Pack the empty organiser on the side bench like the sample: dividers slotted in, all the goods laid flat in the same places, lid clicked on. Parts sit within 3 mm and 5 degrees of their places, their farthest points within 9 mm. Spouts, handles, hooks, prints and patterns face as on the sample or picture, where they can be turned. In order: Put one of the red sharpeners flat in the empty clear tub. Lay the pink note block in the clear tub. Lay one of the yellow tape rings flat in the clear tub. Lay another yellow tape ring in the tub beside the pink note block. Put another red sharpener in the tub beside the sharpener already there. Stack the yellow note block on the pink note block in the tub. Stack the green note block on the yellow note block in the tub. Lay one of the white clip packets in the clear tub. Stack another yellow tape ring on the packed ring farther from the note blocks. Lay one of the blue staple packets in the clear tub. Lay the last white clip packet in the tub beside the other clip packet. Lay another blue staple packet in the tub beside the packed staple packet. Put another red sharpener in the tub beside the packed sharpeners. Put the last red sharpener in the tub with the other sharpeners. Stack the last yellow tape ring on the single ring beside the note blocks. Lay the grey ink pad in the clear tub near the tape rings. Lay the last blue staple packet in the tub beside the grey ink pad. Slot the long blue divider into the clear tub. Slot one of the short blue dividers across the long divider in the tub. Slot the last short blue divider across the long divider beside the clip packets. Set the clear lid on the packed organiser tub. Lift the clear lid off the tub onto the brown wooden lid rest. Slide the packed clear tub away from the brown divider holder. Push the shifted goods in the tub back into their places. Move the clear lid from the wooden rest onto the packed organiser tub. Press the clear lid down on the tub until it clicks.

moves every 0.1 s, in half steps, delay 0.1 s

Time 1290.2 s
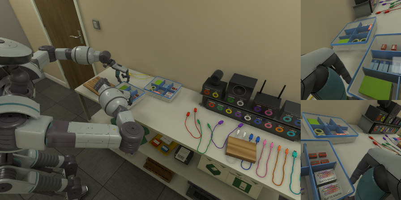C541 R446722498501599514600498506017t522531653i523584654m509554593e470675386 L434723575504599487401503489018t520469653i523415654m509446588e293656580

R501472502t500494499i499506500 L500474500t498504500i499495500m500500503
R498472512500498500500t500487500i499513500 L499474489t498505500
R499482525t500482500i499518500e501486523 L501480475t499504500i499496500
R498490539499498502500t499484501i499517501e498488535 L504490461t501506500i499494500m500500502e504492501
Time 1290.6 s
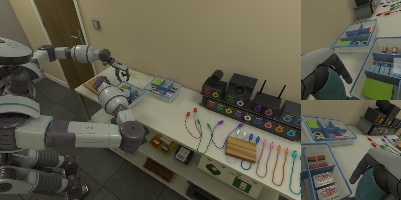C541 R446718498501599514600498507024t522527652i522588654m509554593e470673387 L434718574504599487401503489021t519471653i522413654m509446589e293655580

R499498550e493494542 L503498455499500502500t502509500i499491500m500500503
R498502547t499495500 L503500455t502511500i499489500
R498502539 L502502461t502512500i500489500
R498500527500498500500t500499500 L502502473t501510500i500490500
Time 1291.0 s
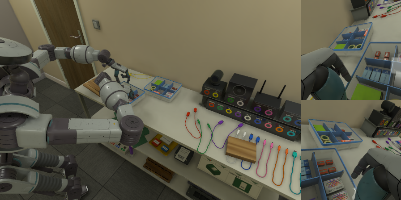C541 R446717508500599514600499508048t521511653i521605655m509554593e469672395 L435717565504599487401502489034t521479653i521404654m509446592e294654580

R500500515 L500500485i500494500
R501500504502500501500 L500500494
hold
Lt500501500
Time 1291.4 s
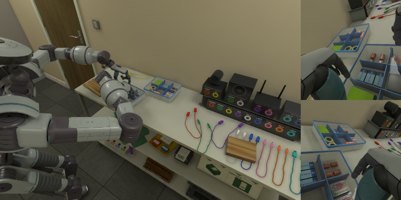C541 R446717512500599514600499508049t521510653i521605655m509554593e468672398 L435717561504599487401502489048t522489653i521394654m509446592e294655580

hold
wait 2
L498500501
hold
hold
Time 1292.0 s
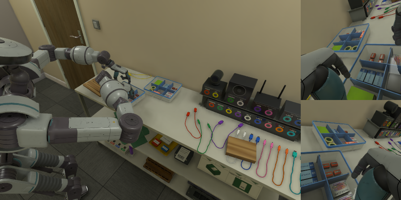C541 R446717512500599514600499508049t521510653i521605655m509554593e468672398 L435717561504599486401502489049t522490653i521394654m509446592e294655580

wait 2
R500502500 L500502500
R500506500 L500504500
R500508500 L502506501
R500510500 L502508501
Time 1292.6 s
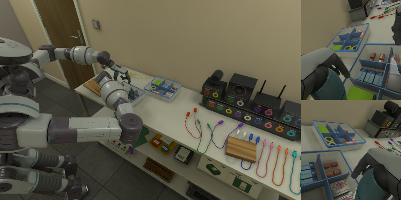C541 R446718512500599514600499508049t521510653i521605655m509554593e468673398 L435718561504599486401502489049t522490653i521394654m509446592e294655580

R500510500 L500510500
R500510500 L500510500
R500514500 L500512500
L502514501
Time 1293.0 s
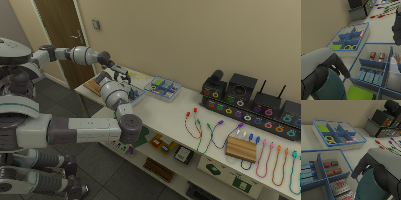C541 R446719511499599514600500508049t522510653i521605655m509554593e468674398 L435718561503599487401502489049t521490653i521394654m509446592e294655580

R501514502 L502516501
Lt500500501
Ri500501499 L500516500
hold
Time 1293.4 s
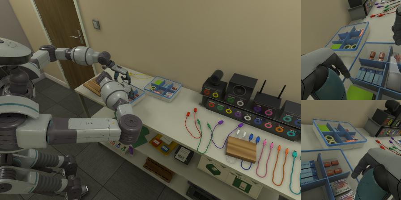C541 R446719512499599514600500508049t521510653i521605655m509554593e467674398 L435719561502599487401501489049t521490653i521394654m509446592e295655580

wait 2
R502510501 L499514502
R502506501 L499510502
R500498500e503490503 L500502500t500501500
R499490502 L500492500
R500478500 L499478502
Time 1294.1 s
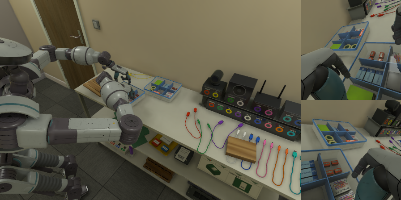C541 R446719511499599514600500508049t522510653i521606654m509554593e468673398 L435719561502599487401500489048t521489654i521394654m509446592e295655580

R499468496 L496464505
R497462482i500499501e509476490 L488454511
R495458467e519454481 L480446517
R493450454e528426471 L473436525
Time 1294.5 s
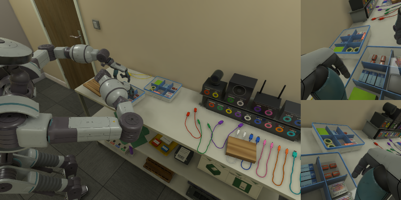C541 R445713510500599514600499508050t522510653i521606654m509554593e469670397 L434712563503599487401502489049t521490654i521394654m509446592e293653580

R490446443e530406463 L468432530499500502500
R492442437e528394456 L468436530
R492444437e522394456 L473446525
R492452445e516392461 L482464517
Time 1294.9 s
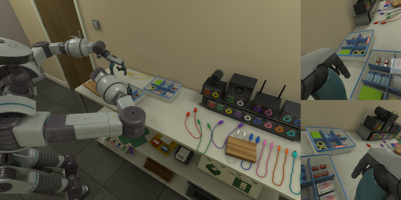C541 R444702499501599515600498508049t522510653i521605655m509554593e475651390 L428698569503599486401502489049t521490654i521394654m509446592e286647580

R493460454e510398468 L488478511
R497470468e506434473
R497482482e503472484 L499498502
R500492492
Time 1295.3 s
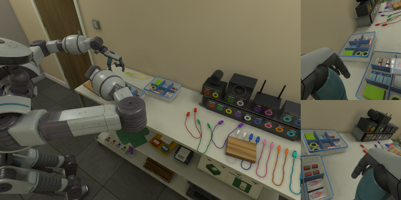C541 R442693488500599515600498508049t522510653i521605655m509554593e477632382 L425692571503599486401502489049t521490654i521394654m509446592e283645580

hold
hold
hold
hold
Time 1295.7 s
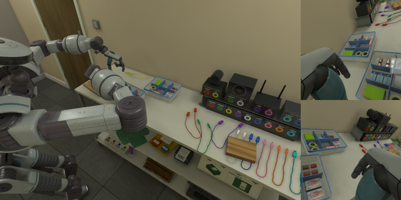C541 R442692487500599514600499508049t522510653i521605655m509554593e477631381 L425692571503599486401501489049t521490654i521394654m509446592e283645580

hold
hold
hold
hold
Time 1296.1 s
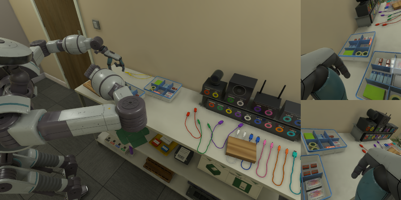C541 R442692487500599514600499508049t522510653i521605655m509554593e477631381 L425692571503599486401501489049t521490654i521394654m509446592e283645580

hold
hold
hold
hold
